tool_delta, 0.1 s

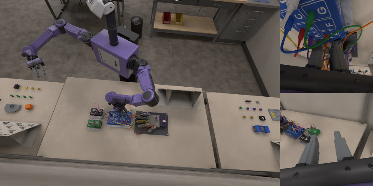R -685 841 582, 52 24 -82, -84 0 -54, 34. L -56 1073 373, 52 79 -34, 55 0 83, 19. Base. Camera 1960, 5 88 47, 100 -6 0

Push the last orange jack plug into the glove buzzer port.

R500500500 L491500454500500500500 B500500500
